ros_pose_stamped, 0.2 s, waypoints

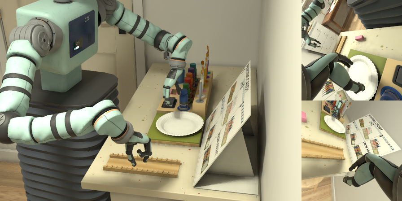R 453 -360 121, 0 0 -100, 63 77 0, 12, tips 13 22 104, 13 56 106, 5 36 62. L 417 75 115, 15 18 -97, 24 95 21, 62, tips 13 -2 104, 18 -77 105, 3 -77 105. Base. Camera 843 -1239 780, -33 84 -44, 94 35 -3
right_pose: {position: {x: 0.4532, y: -0.3604, z: 0.1212}, orientation: {x: 0.336, y: 0.942, z: 0.000, w: 0.002}}
right_gripper: {position: 0.0116}
right_thumb: {thumb_x: 0.0128, thumb_y: 0.0223, thumb_z: 0.1045}
right_index: {index_x: 0.0126, index_y: 0.0565, index_z: 0.1057}
right_middle: {middle_x: 0.0053, middle_y: 0.0364, middle_z: 0.0624}
left_pose: {position: {x: 0.4169, y: 0.0750, z: 0.1154}, orientation: {x: 0.128, y: 0.985, z: 0.100, w: 0.065}}
left_gripper: {position: 0.0621}
left_thumb: {thumb_x: 0.0129, thumb_y: -0.0023, thumb_z: 0.1043}
left_index: {index_x: 0.0176, index_y: -0.0766, index_z: 0.1053}
left_middle: {middle_x: 0.0034, middle_y: -0.0772, middle_z: 0.1053}
base: {forward: 0.0000, left: 0.0000, turn_left: 0.000}

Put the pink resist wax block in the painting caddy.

right_pose: {position: {x: 0.4531, y: -0.3606, z: 0.1211}, orientation: {x: 0.336, y: 0.942, z: 0.001, w: 0.002}}
right_gripper: {position: 0.0115}
right_thumb: {thumb_x: 0.0129, thumb_y: 0.0224, thumb_z: 0.1045}
right_index: {index_x: 0.0124, index_y: 0.0564, index_z: 0.1056}
right_middle: {middle_x: 0.0053, middle_y: 0.0365, middle_z: 0.0626}
left_pose: {position: {x: 0.4327, y: 0.0442, z: 0.0926}, orientation: {x: 0.187, y: 0.974, z: 0.124, w: 0.042}}
left_gripper: {position: 0.0630}
left_thumb: {thumb_x: 0.0131, thumb_y: -0.0019, thumb_z: 0.1041}
left_index: {index_x: 0.0177, index_y: -0.0764, index_z: 0.1057}
left_middle: {middle_x: 0.0034, middle_y: -0.0774, middle_z: 0.1054}
base: {forward: 0.0000, left: -0.0001, turn_left: 0.000}
